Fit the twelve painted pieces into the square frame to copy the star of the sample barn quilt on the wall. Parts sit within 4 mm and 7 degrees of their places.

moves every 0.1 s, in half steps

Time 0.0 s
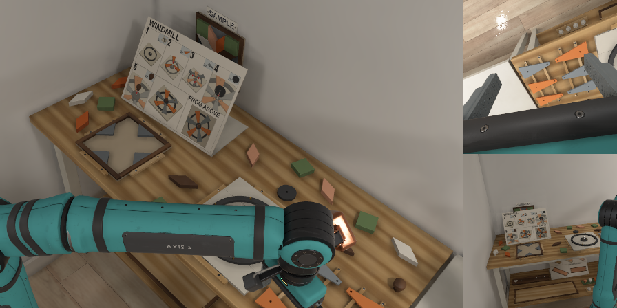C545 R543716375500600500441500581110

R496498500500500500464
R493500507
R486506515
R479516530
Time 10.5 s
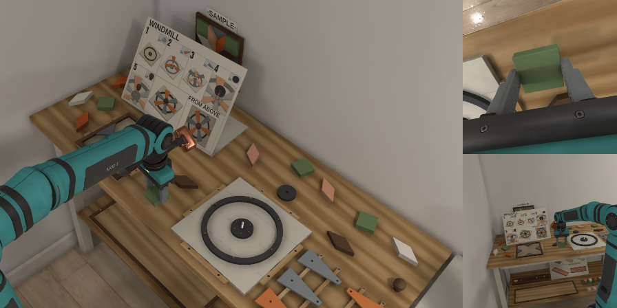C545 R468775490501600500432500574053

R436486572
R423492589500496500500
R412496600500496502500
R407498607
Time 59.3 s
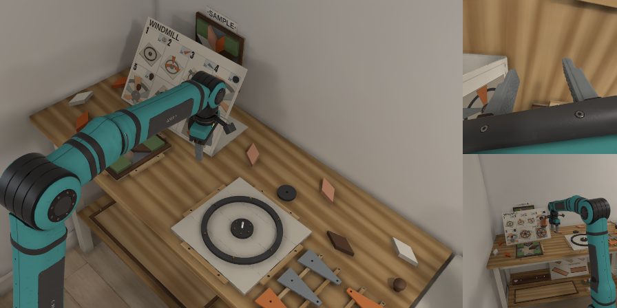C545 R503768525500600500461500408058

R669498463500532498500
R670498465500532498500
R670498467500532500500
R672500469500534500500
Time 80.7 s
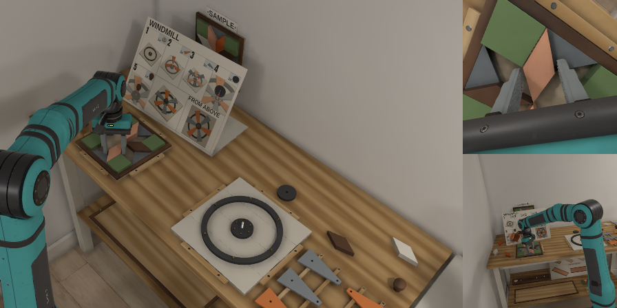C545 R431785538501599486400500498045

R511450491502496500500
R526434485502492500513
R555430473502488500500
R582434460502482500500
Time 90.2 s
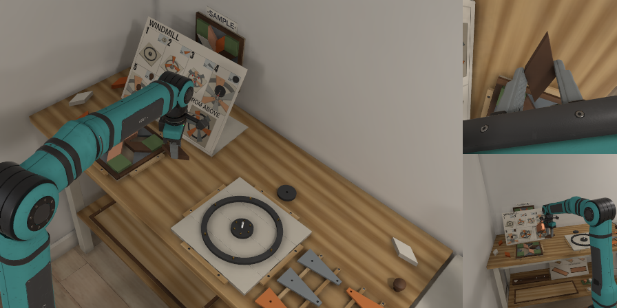C545 R476768527501600500488500401037

R347496579500488502500
R345498581500488502500
R347498581502488502500
R347502579502488502500
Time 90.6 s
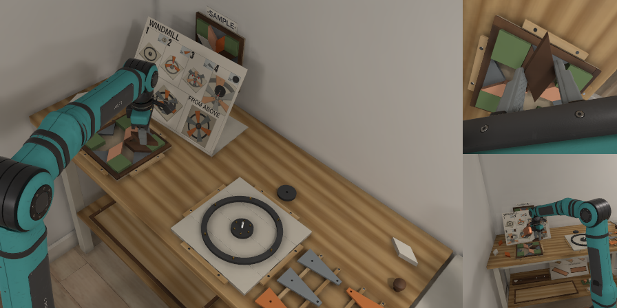C545 R452768540501600499495499400037

R349506579502490502500
R360516572502490502500
R379528564502490502500
R407540547
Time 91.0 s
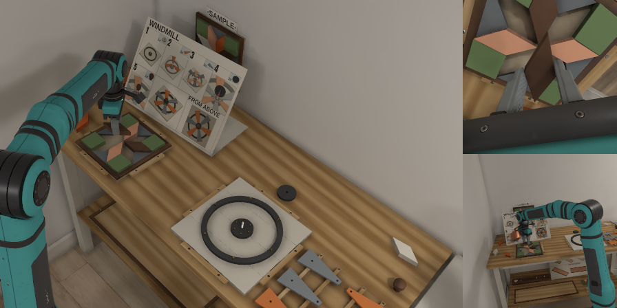C545 R430771551501600500501500400037

R436546532502494502500
R464544518
R483534508
R494520501
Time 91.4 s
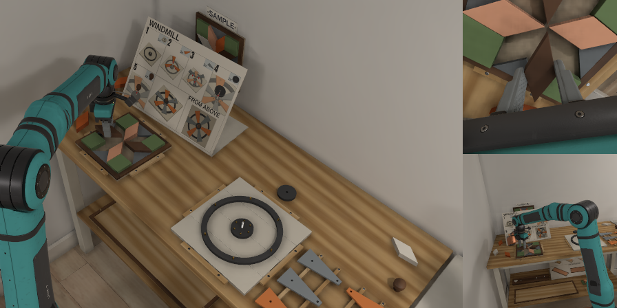C545 R424778554500600500502500400037

R498510500500500500500
R498502498
hold
hold
hold
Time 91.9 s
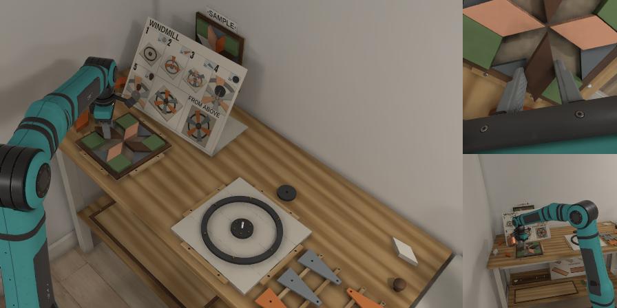C545 R423779554500600500502500400037

hold
R500496496
R502496496
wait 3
R500500496
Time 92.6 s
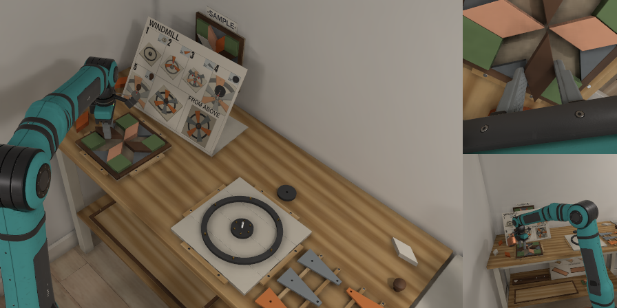C545 R424779554500600500502500400037

R500504496
R500512496
R500520498
R500522498
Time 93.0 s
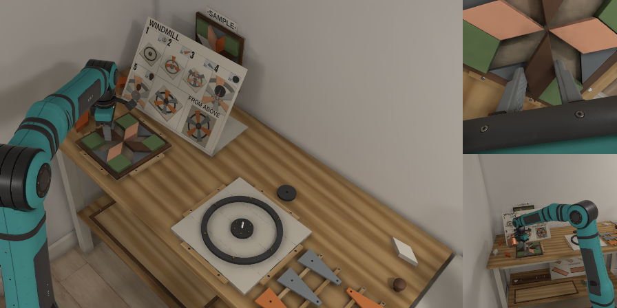C545 R424782554500600500502500400037

R500520498
R498514498
R498508498
R496504500
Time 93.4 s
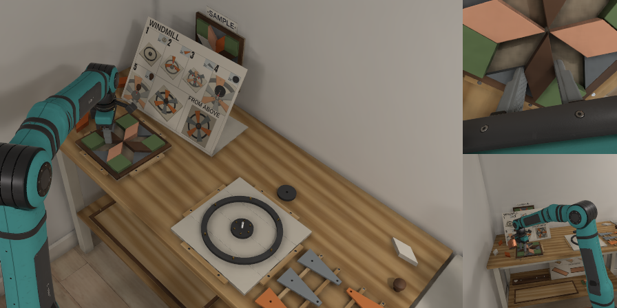C545 R424785554500600500502500400037

R496502500
hold
hold
R498498498500500500500
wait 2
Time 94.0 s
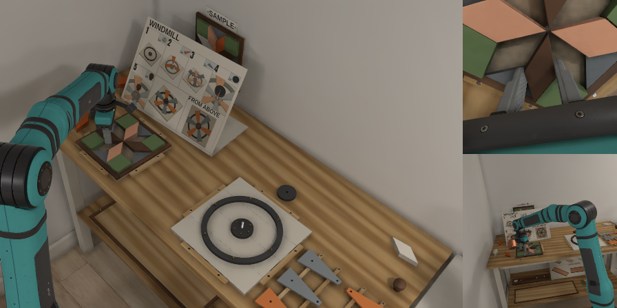C545 R424785554500600500502500400037

R498498498500500500510
R498498498500500500508
hold
hold
R500490496
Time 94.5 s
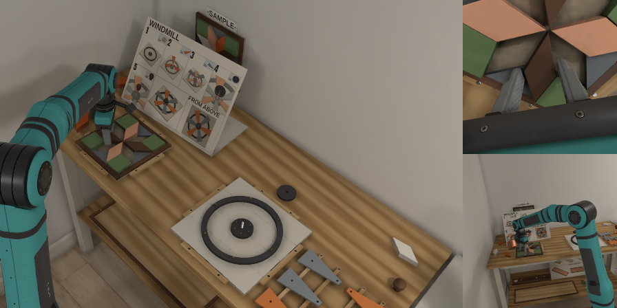C545 R423785554500600500503500400045

R500482498
R498468500500494500500
R492454503500482500500
R478446514500464500513
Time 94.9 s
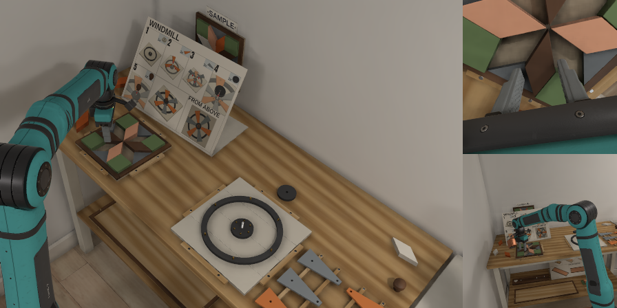C545 R423782554500600500506500400045

R459446530502446500500
R437458546500430500500
R417470562500414500500
R411482567500408500500
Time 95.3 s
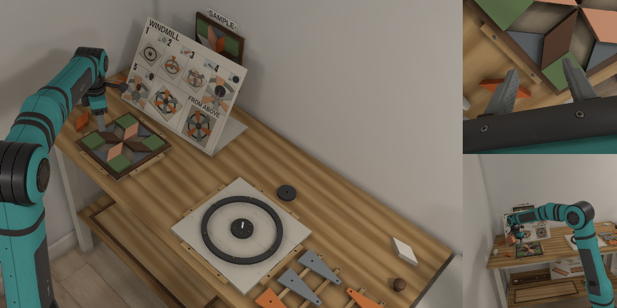C545 R415774561500600500540500408058

R413492566500412500500
R424496557500424500500
R437496546500440500500
R452498533502458500500
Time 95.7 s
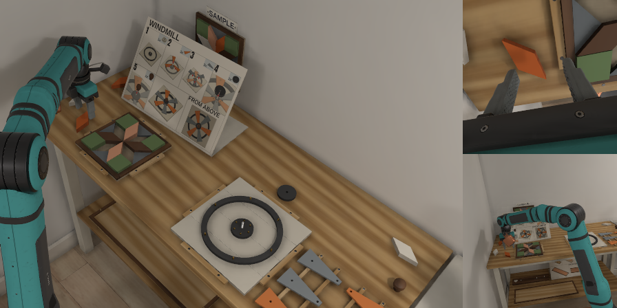C545 R402774571500600500576499435058

R470502519
R483502510
hold
hold
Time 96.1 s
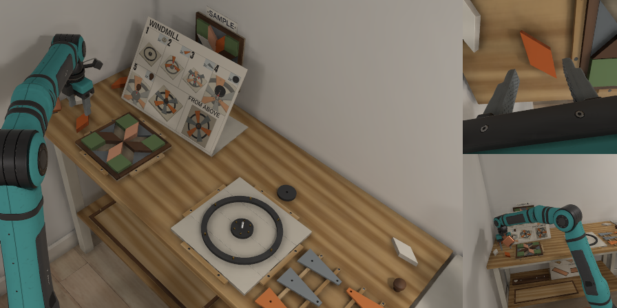C545 R398774574500600500582500443058

R498498498500500500500
hold
hold
R500514496500498500493
R501530494
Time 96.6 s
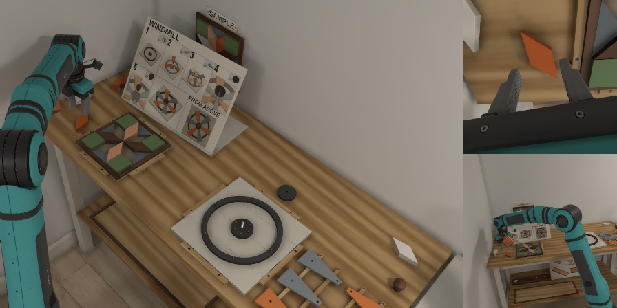C545 R398776574500600500583500444051

R501544494500496500500
R500546496
R500540496
R500532496
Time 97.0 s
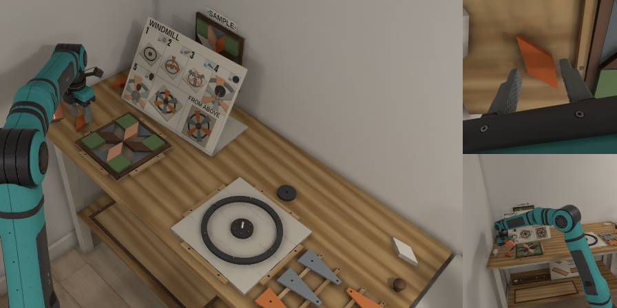C545 R398783574500600500583500445051

R500522496
R500514498
hold
hold
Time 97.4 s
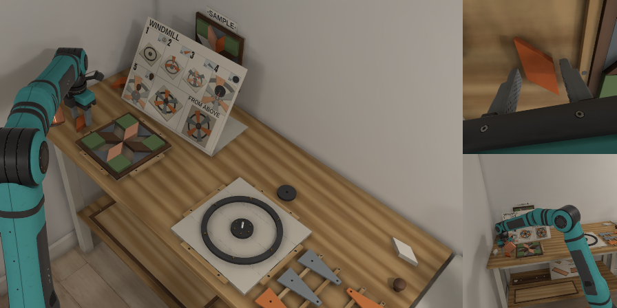C545 R398786574500600500583500445051

hold
R500496498500500500480
hold
hold
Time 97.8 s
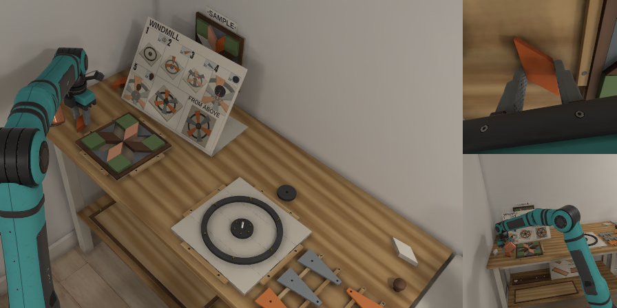C545 R398786574500600500583500445037

hold
R498490496
R498480496500500500493
R498464496500500500504
R500448498
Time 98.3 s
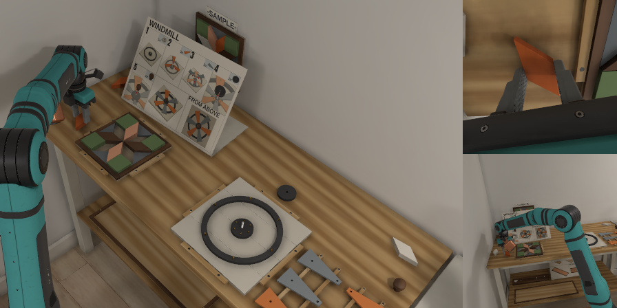C545 R398783573500600500583500445037

R500448498
R500462498
hold
hold
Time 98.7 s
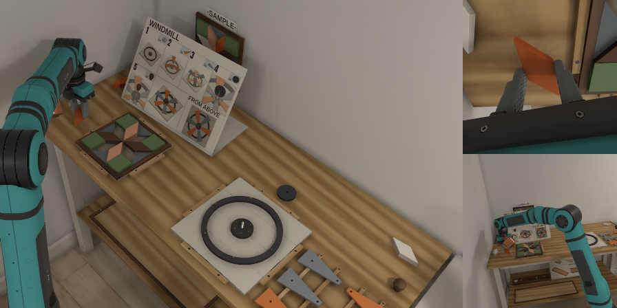C545 R398777573500600500583500445037

hold
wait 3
R504488496500508500500
R513480493500516500500
R529474487502528500500
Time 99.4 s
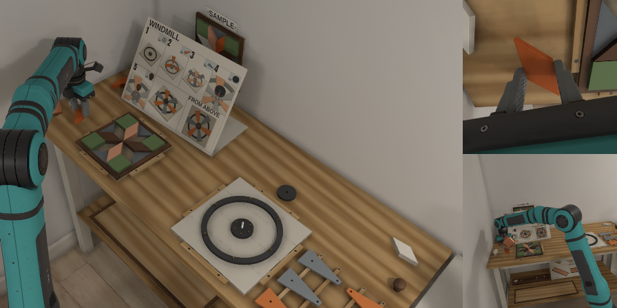C545 R399776573500600499581500442037

R548476479502538500500
R571482469502550500500
R590488463500558500500
R609494455500562500500
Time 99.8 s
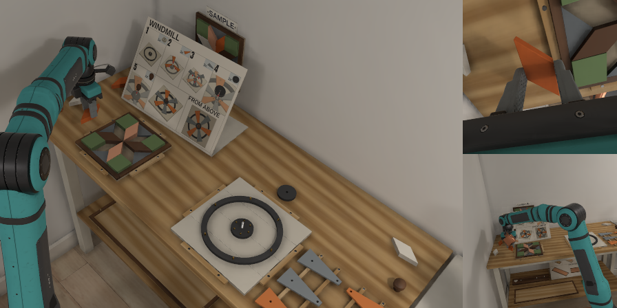C545 R409774569500600500564500424037

R620496450500564500500
R628496447500564500500
R630498447500564498500
R622500450500560498500
